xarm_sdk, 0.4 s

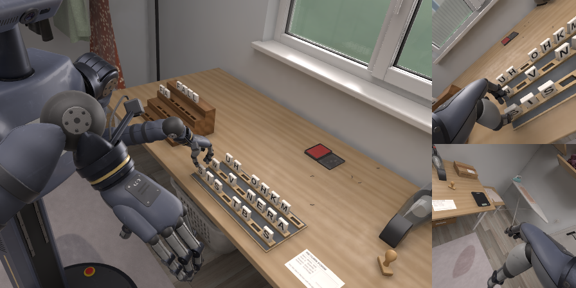R 513 -203 1225, 0 0 -100, 100 0 0, 96, tips 15 -12 123, 21 106 124, 4 106 125, -13 107 122, -28 104 102. L 316 464 840, 4 7 -100, -53 -85 -8, 25, tips 15 -27 125, 24 -66 126, 6 -67 125, -10 -40 66, -21 -39 59. Base. Camera 680 -490 1646, -26 78 -58, 93 36 8
right.set_servo_cartesian([512.9, -203.5, 1224.7, -179.9, -0.1, 89.9])
right.set_gripper_position(850)
right.move_thumb(14.9, -12.0, 123.1)
right.move_index(21.1, 105.7, 124.2)
right.move_middle(3.9, 106.3, 125.3)
right.move_ring(-12.5, 106.7, 121.6)
right.move_little(-28.2, 104.4, 102.2)
left.set_servo_cartesian([316.0, 463.9, 839.8, -175.6, 0.1, -31.9])
left.set_gripper_position(222)
left.move_thumb(14.8, -26.7, 124.5)
left.move_index(23.8, -66.4, 125.6)
left.move_middle(5.9, -67.0, 125.0)
left.move_ring(-9.8, -39.7, 65.8)
left.move_little(-21.1, -38.9, 59.5)
base.move(0.0, 0.0, 0.0)

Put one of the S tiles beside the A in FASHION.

right.set_servo_cartesian([512.6, -203.0, 1225.0, -180.0, -0.1, 89.9])
left.set_servo_cartesian([315.2, 464.6, 805.9, -175.5, -0.3, -32.0])
left.set_gripper_position(164)
left.move_thumb(14.8, -31.7, 123.5)
left.move_index(23.8, -63.4, 124.6)
left.move_middle(5.9, -66.1, 125.0)
left.move_ring(-9.8, -39.7, 65.9)
left.move_little(-20.8, -39.0, 59.5)
base.move(-0.1, 0.1, 0.0)
